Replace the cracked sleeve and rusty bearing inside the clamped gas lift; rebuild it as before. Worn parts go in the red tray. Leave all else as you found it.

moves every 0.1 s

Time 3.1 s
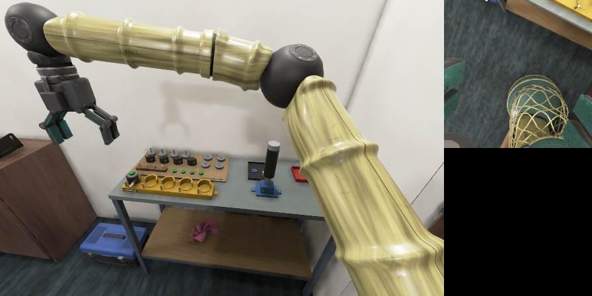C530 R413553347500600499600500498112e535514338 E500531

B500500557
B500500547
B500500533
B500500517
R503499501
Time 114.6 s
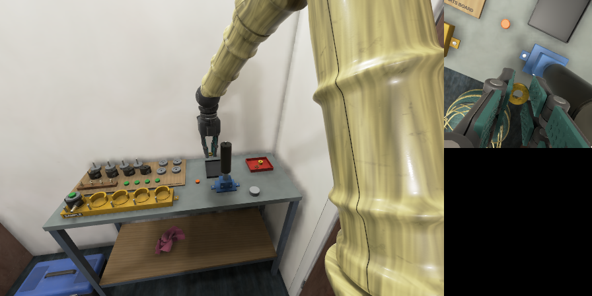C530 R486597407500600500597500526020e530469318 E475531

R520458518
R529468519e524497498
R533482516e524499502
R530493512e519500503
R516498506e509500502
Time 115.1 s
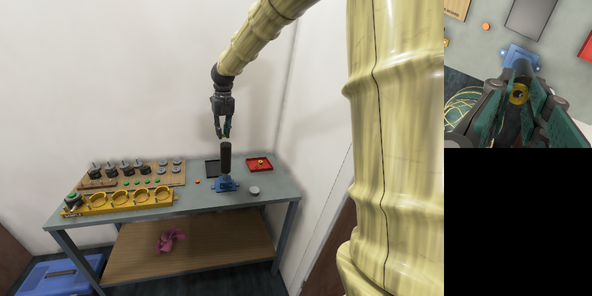C530 R501580416499600500597501526020e541468317 E475531

Re502500500
R500500499
hold
R500500500
hold
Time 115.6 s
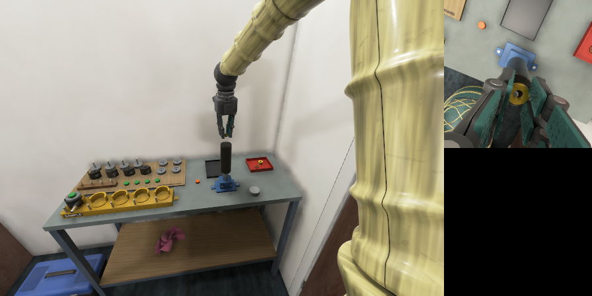C530 R503580417500600500597500526020e542468317 E475531

R499500500
R499500500
hold
hold
R501506494
R502512489
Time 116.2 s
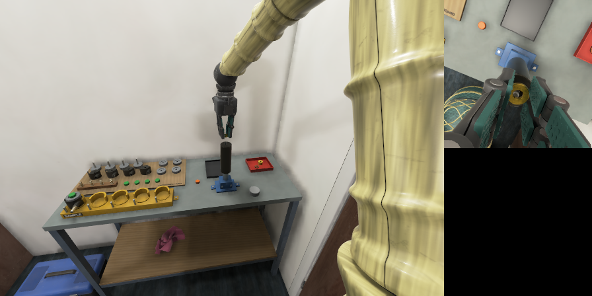C530 R503581416500600500597500526020e542468317 E475531

R502511491
R501508496
R500507499
R500506500
R500503500
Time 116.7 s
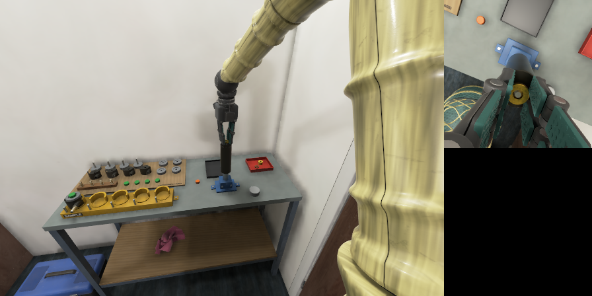C530 R503586414500600500597500526020e542468317 E475531

hold
hold
R500504500
R500508500
R499507500
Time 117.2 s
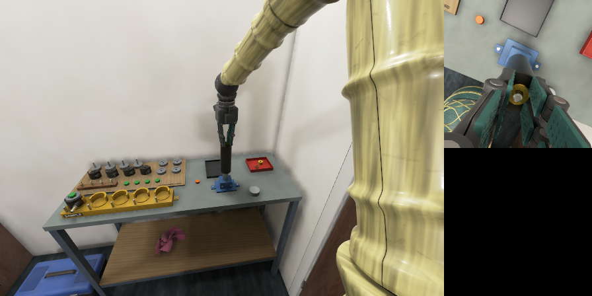C530 R504589414500600500597500526020e542469318 E475531

hold
hold
R500501500
R500501500500500500520
hold
hold
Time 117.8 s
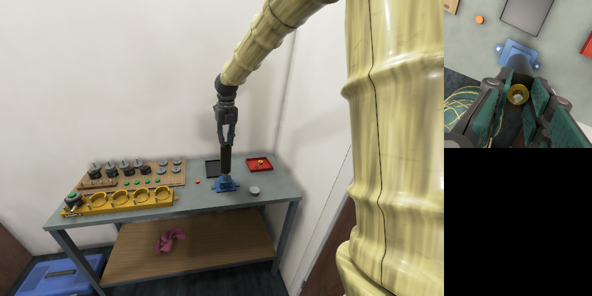C530 R503589414500600500597500526033e542469318 E475531

hold
R500499500
R500491500
R499481500501500500504
R493478500
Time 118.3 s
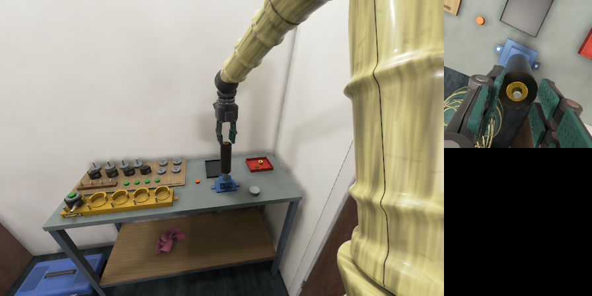C530 R503585414500600500597500526042e542468316 E475531

R485482502
R471494506
R458506509
R453517510
R456526509
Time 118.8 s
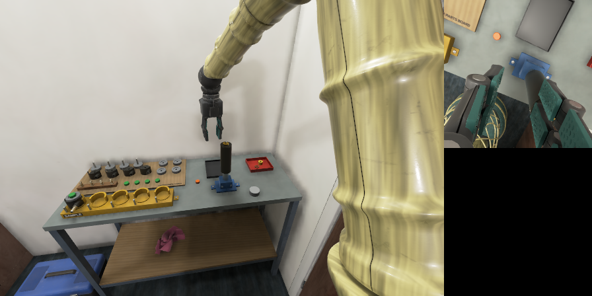C530 R487584418500600500597500526044e531471320 E475531

R464536507
R474544505
R483550503
R489552502
R491553502
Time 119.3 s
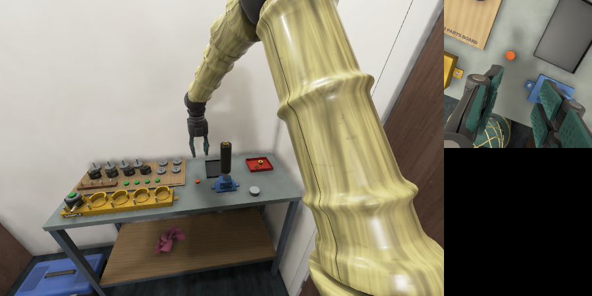C530 R473608421500600500597500526044e518482332 E475531

R492553501
R492553501
R492551501
R493544501
R495534501
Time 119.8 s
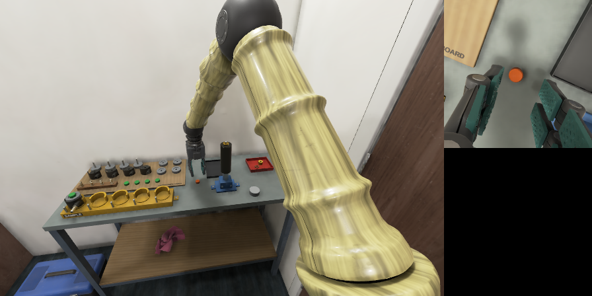C530 R469636421500600500597500526044e509495343 E475531

R498518500
R499505500
hold
hold
R500511500499500500496e503507507
